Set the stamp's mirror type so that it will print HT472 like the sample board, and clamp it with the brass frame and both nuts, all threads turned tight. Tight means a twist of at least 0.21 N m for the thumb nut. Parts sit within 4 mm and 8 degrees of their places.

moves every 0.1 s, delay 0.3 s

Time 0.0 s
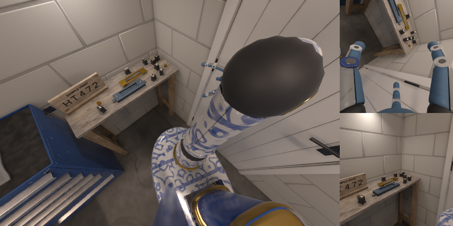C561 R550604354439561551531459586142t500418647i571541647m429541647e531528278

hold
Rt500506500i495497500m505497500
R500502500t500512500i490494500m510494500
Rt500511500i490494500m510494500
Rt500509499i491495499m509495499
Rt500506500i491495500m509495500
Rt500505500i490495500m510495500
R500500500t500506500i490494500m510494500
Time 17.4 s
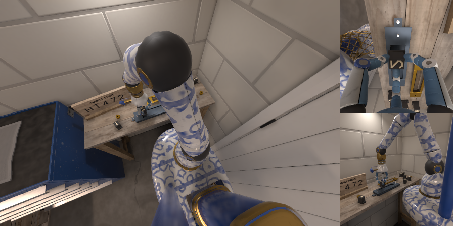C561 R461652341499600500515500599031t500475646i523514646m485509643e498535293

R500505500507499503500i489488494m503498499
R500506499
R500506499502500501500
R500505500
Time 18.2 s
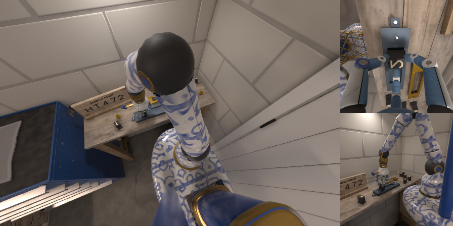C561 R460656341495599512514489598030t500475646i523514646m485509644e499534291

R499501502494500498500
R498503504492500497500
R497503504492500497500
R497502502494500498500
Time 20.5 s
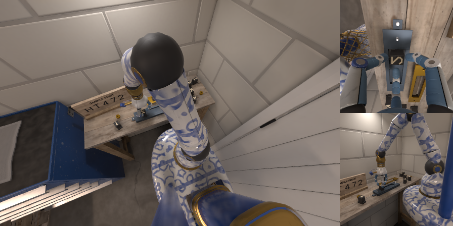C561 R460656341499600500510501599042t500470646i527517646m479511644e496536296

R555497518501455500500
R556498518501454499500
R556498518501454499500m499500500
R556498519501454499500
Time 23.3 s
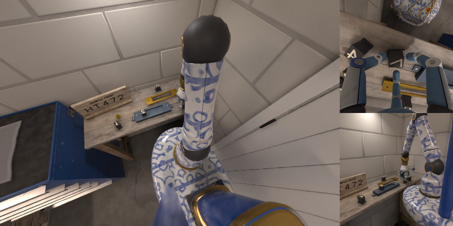C561 R524663360501600500401501484050t500467647i529517646m472516646e519536310

hold
Rt500506500i496498500m504498500
Rt500511500i491495500m509495500
Rt500512500i491494500m510494500
Ri490494500m510494500
Rt500503498i497497498m502499498
Rt500506496i492493495m504498496
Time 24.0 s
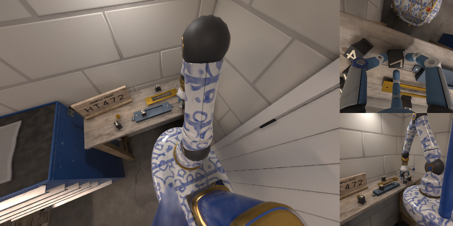C561 R524663360501600501401501484042t500473647i525515646m475515646e518536310

Rt500510495i488490493m507496495
hold
R500496500t500512496i488489495m506496498
R500491500i489488494m505497498
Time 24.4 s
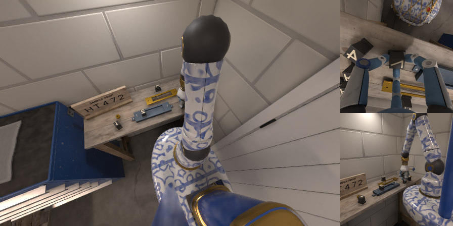C561 R524663360501600501401501484032t500475647i522515647m483510645e518536310

R500483500t500508497i493490496m501499500
R500474500
R495470498500505501500
R487472496499513500500t500509497i492489496m503499499
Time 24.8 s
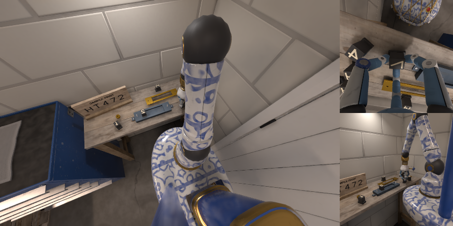C561 R524662360501600501401501484029t500476646i521515646m485509643e519535308

R475479493499524500500t500510496i491489495m504498498
R463488491500534500500t500511495i490488494m506497497
R455494488500542500500t500512495i489487494
R453496487499546501500
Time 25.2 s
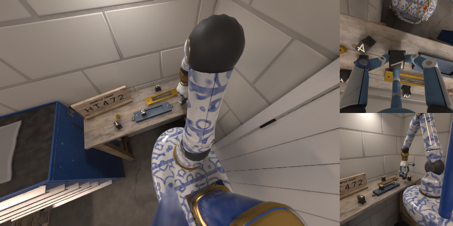C561 R521650359500600501400500492030t500476647i522515646m485509644e520532299

R452496487499547501500
R452496487500547501500
R451496487500547500500
R451496487500547500500
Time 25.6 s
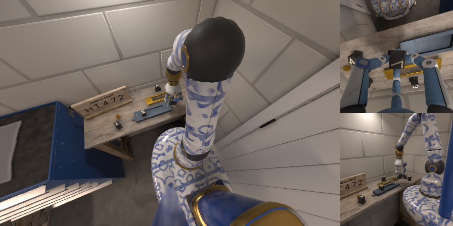C561 R506646355501600501408501539029t500476646i522515646m486509643e517531294

R453498487499546501500
R457501488500542501500
R467507491500533501500t500511496i489486494
R479515494500521501500
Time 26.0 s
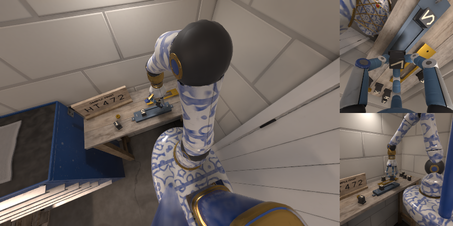C561 R486645350501600500454500589029t500476646i522514646m486509643e512531293

R490517497500511501500
R496515499
R499510500500501500500t500510497i491488495m501499500
Rt500508497i493489496m499500501
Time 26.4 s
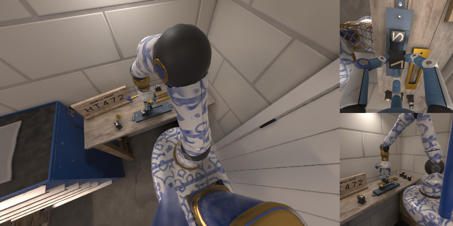C561 R469648346501600500508500600029t500476647i523514646m486509643e505533295

Rt500509497
R501499500500500501500t500510496
Ri492489495m501499499
hold
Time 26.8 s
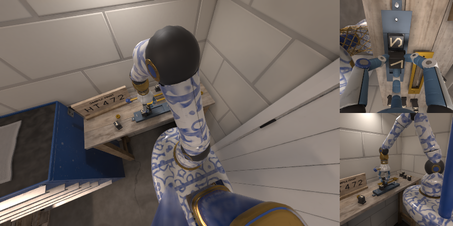C561 R468652345501600500512500599030t500475647i523513646m485509644e502534296

hold
R500501499501500500500t500510496i491488495m501499499
R500503498503500501500i490488495
R499504496505500502500t500511496m502499499
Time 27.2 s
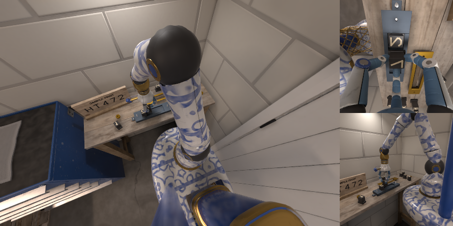C561 R468652345500600500512500599030t500475647i523514646m485509644e502534296

R499504496506501502500
R499504496506501502500m502498499
R499504496505500502500i489487494
R499505498503500502500
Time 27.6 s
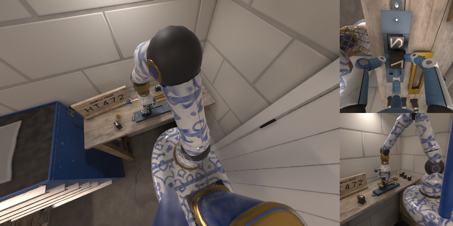C561 R468653345498600504512497599030t500476647i523514646m485509644e503534295

R500505499
R500505500i488487494
R500505499m503498499
R501503498i489487494
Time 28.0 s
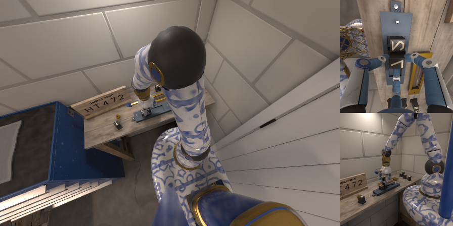C561 R467655343496599511513490599030t500476647i523514646m485509643e504533293

R501502498m502498499
R500501500497500498500
R499502503493500497500
R498503504491500497500
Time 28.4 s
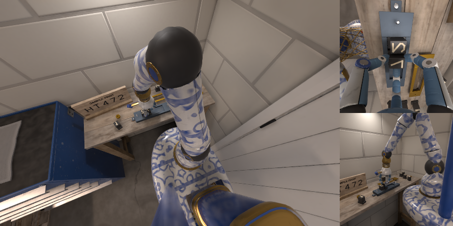C561 R467657343495599511513490599030t500476647i523514646m486509644e503533294

R497503504492500497500
R496502501
R496502499
R498503499
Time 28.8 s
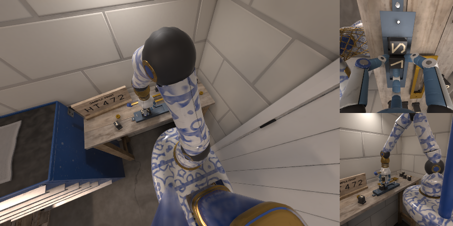C561 R467658343499600503513497599030t500475647i523514646m486509644e500535298

R500504500
R500503500
R500499500
hold
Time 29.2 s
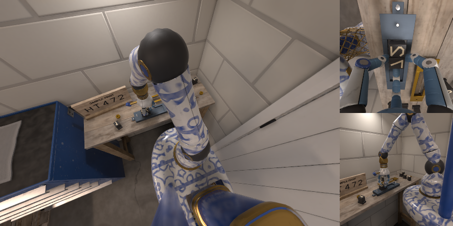C561 R466660344501600499513501599030t500475647i523514646m486508643e498537300

R500500500
hold
hold
hold
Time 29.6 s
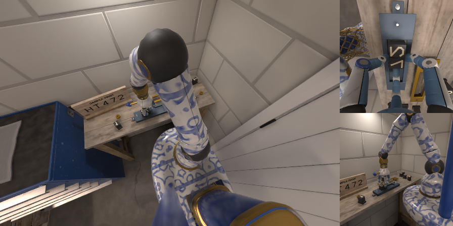C561 R466660344500600499513501599030t500475647i523514646m485508644e498537300

R499499500t501510496i489490495m501499499
R499498500t500504499i496495499m501500500
R500497500t500499500i501500500m499500500
R500496500i501500500m499500500
R500493500t500498499i501500499m498501500
R502488500500498500500t500498499i502500499m498501500
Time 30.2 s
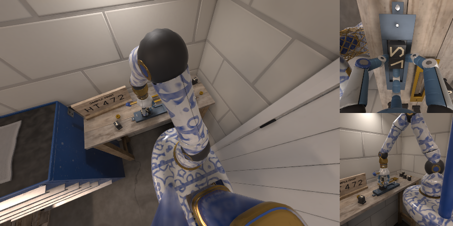C561 R466660344500600499513501599031t500475647i523514647m485509644e498537300

R509484503500492500500t500495500i504502500m495503501
R517482506500484500500t500494500i505503500m491505502
R529486510499473500500i503502500m491506502
R540492514500463500500t500498500i501500500m492505502
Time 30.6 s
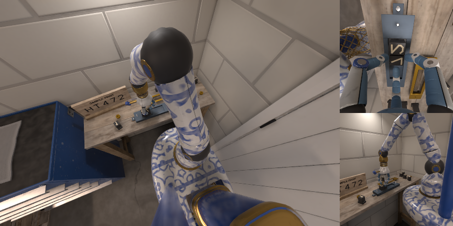C561 R466656344500600499511501599035t500472646i525515646m483509644e500536298

R546497517500456500500
R548498517500454500500
R548498518500453500500
R549499518500453500500
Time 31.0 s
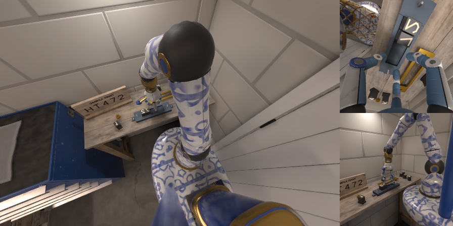C561 R480651349500600500468500595049t500467646i529517646m474515646e508533297

R549499518500453500500
R549498517501453499500
R549498517501453499500
R548499517500452500500
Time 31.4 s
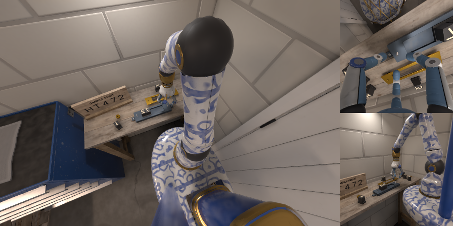C561 R500650356500600499415500553050t500467647i529516646m472516646e515532298

R549499518500452500500
R549499518501453500500
R546498517501455499500
R543499516501458499500
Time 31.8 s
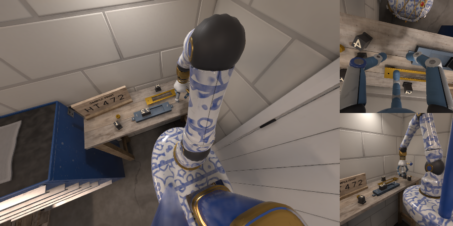C561 R521650363499600499401499487050t500467647i529516646m472516646e521533302

R533499512501468500500
R522499507501479500500
R510499503501489499500
hold
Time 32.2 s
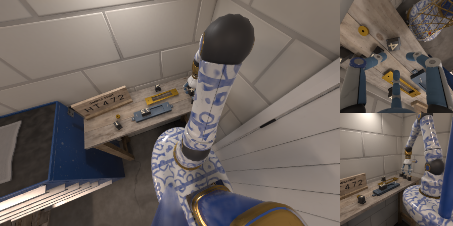C561 R540649370500600500427499431050t500467647i529516646m472516646e528534307

hold
R500500500500500500500
hold
hold
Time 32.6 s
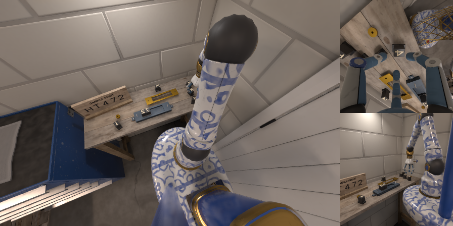C561 R544649371500600501438500422050t500467647i529516646m472516646e531535309

hold
R499503498
R498508495
R498515495499500500500
R498521496
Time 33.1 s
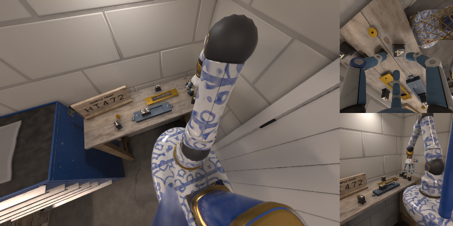C561 R544649371500600501438500422050t500467647i529516646m472516646e531535309

R499523498
R500522499
R500517499
R500511500
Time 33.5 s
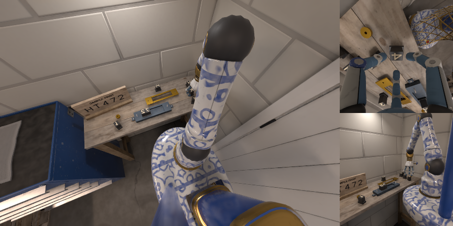C561 R543656369500600499438499422050t500467647i529516646m472516646e531536312

hold
R500501500
hold
hold
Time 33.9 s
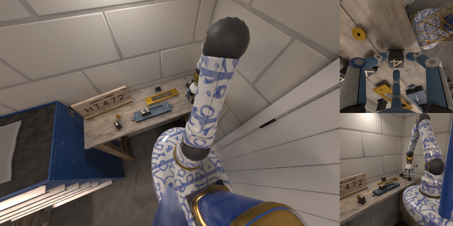C561 R543663369500600499438499422050t500467647i529516646m472516646e532539316

hold
Rt500505500i496498500m504497500
Rt500511500i491495500m509495500
Rt500512500i490494500m510494500
Rt500511500i490494500m509495500
Rt500502498i496497498m502499498
Rt500505496i492492495m505497496
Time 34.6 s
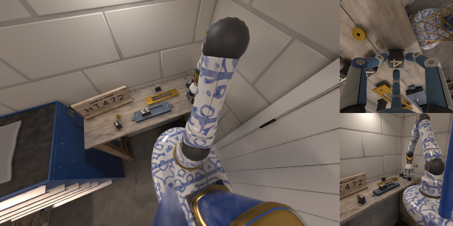C561 R543663369500600500438500422041t500472647i525515646m475514647e532539317

Rt500509494i487489492m508495494
Ri489490494m507496496
R500497500t500512496i489489495m507496498
R500492500t500511497i491490496m504498499
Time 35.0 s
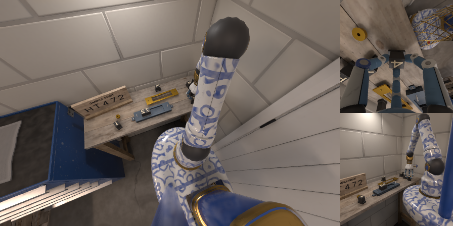C561 R543663369500600500438500422032t500474647i522515647m483510645e532539317

R500484500t500509498i494491497m502499500
R500476500i493490496
R497472499500504500500
R492473497500510500500t500509496i492489495m503498498
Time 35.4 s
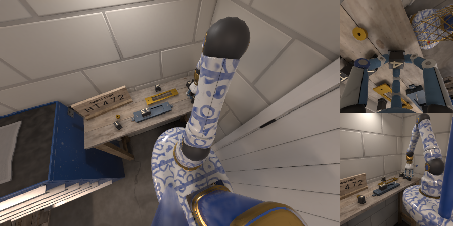C561 R543661369500600500438500422029t500475646i521515646m485509644e532539316

R483479494500518500500t500511496i491488495m504497498
R473486491499528500500t500512495i489488494m506496497
R466493489499537500500i489487493
R462496488500542500500
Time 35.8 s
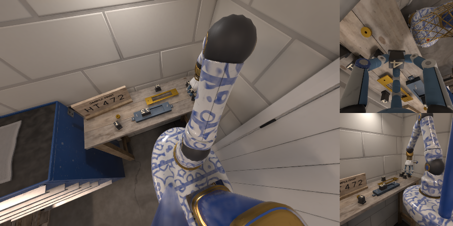C561 R542651369500600500432500426030t500475647i522514647m485509644e530535308

R461497487500543500500
R461497487500544500500i489487494
R460497488500544501500
R460497487499544501500
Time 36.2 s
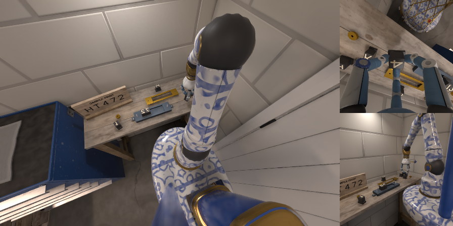C561 R528647364500600500405500467029t500475647i522514646m486508644e525532301

R461497487499544501500
R461497488500544500500
R461497487500544500500
R460497487500544501500i489486494m504497498
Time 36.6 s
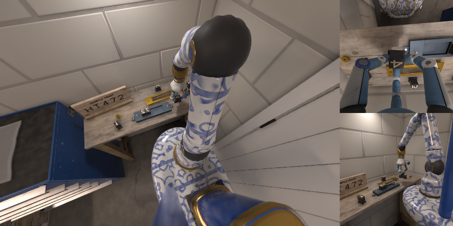C561 R511646359500600500405500530029t500475647i522514646m486508644e521531297

R460497487500544501500
R460497487499545501500
R463500488499542501500
R468504490500536501500
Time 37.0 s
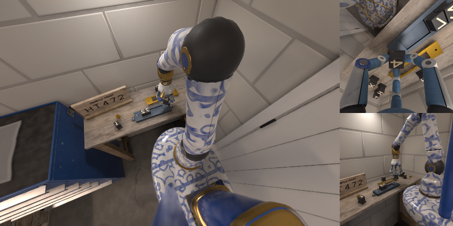C561 R495644354500600501441500581029t500475647i522514646m486508644e517531294

R476509493500527501500
R486515495500517501500
R493517497500509500500
R498514499
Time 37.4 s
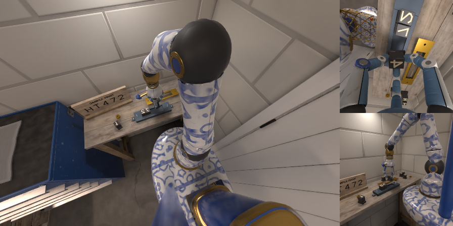C561 R479645349500600500497500600029t500475647i522513646m486508644e512531294

R500509500t500510496i491487494m501498499
Rt500509497i493489496m499499501
hold
Rm500499500
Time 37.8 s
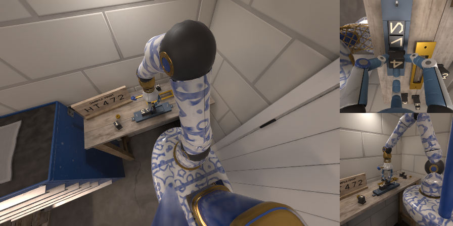C561 R475650347500600500514500599029t500475647i522513646m486508644e508533298

Rt500510496
hold
hold
R500501499501500501500t500511496i491488495m502499499
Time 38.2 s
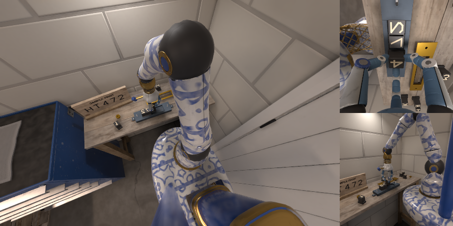C561 R475652348500600500513500599031t500474647i523513647m485508645e508533298

R499503498504500502500
R499504497506499503500
R499504497507499503500i490488494m502499499
R500504497507500503500i490487494
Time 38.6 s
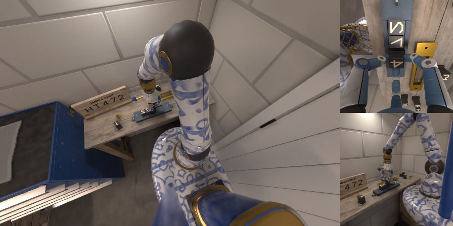C561 R475652347499600501513499599030t500475647i523513647m485508644e508533298

R499505498505500502500m503498499
R500505499
R500506499
R500506500m503498498
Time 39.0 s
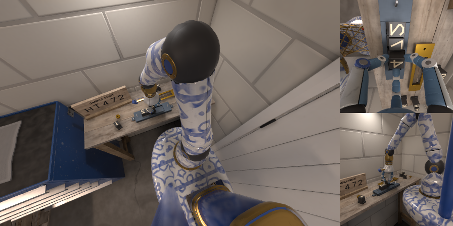C561 R474654346495599510513491599030t500475647i523513647m485508644e510532295

R500504499
R501502498
R501501499498500499500m502499499
R500501502495500498500
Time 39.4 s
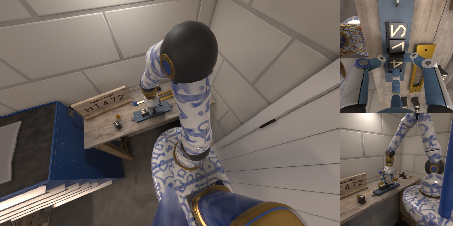C561 R474657346495599512513489599030t500475647i523513647m486508644e508532296

R498502504492500497500
R497503504492500497500e488507513
R496503502494500498500
R496502500
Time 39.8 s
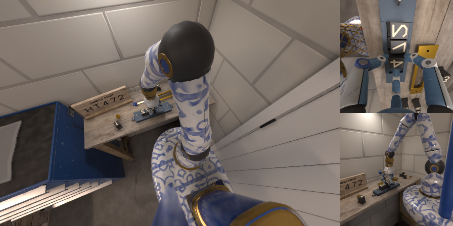C561 R474657346496599510513491599030t500475647i523513647m486508644e507533298

R497503499
R499504500
R500504500
hold
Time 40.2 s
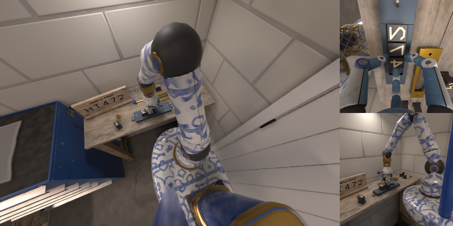C561 R473659347499600500513500599030t500475647i523513647m486508644e504535302

R500499500t500512495i489486493
hold
hold
R500500500
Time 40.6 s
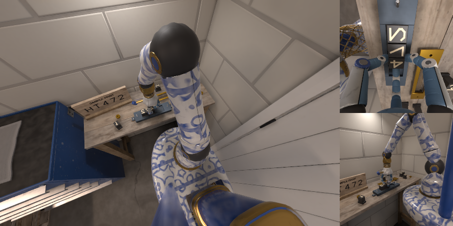C561 R473660347499600500513500599030t500475647i523513646m485508644e503536302

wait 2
R499499500t500508497i493492496m502499499
R499498500t500501500i499498500m501500500
R500497500t500499500i501500500m499500500
R500496500t500499500i501500500m498501500
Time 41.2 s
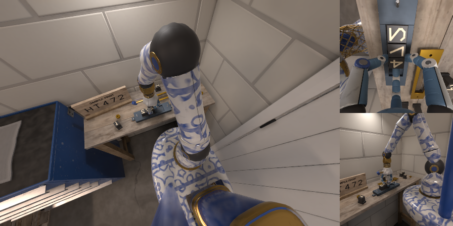C561 R473660347499600500513500599030t500475647i523513646m485508644e503536302

R500493500t500498499i501500499m498501500
R501489501500499500500t500498499i502501499m497502500
R507484506500496500500t500494500i506503500m491506502
R514482513500491500500i505502500m490506502
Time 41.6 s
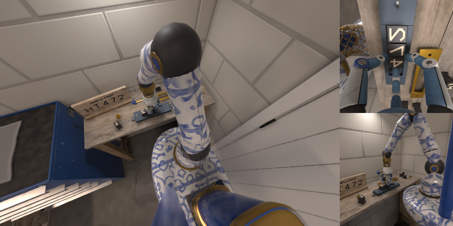C561 R473659347499600500513500599033t500473647i524514647m484508644e504535302

R525486523500484500500t500497500i503501500m491506502
R534492532500479499500
R540496538500476499500m497502501
R543497539500474500500
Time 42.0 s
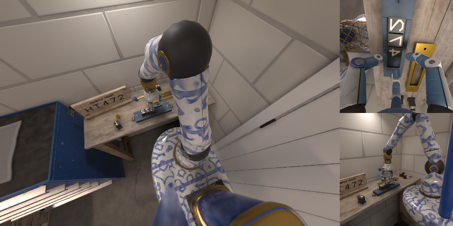C561 R477652350499600500503500600047t500467647i529516646m476514646e507534299

R543498540501473500500
R543498540501472499500
R543499540501472499500
R543499540501473500500
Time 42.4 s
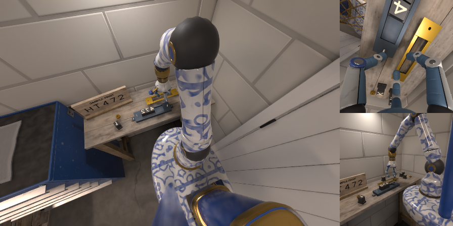C561 R494650366499600500468500595050t500467646i529516646m472516647e512535305

R543498540501473500500
R543498540501473499500
R543498540501473499500
R543498539501473500500
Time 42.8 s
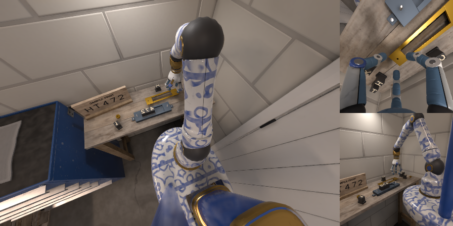C561 R512650383499600500434499575050t500467646i529516646m472516647e518539316

R543498539501473500500
R542498540501473499500
R540499539501474499500
R537499535501476500500
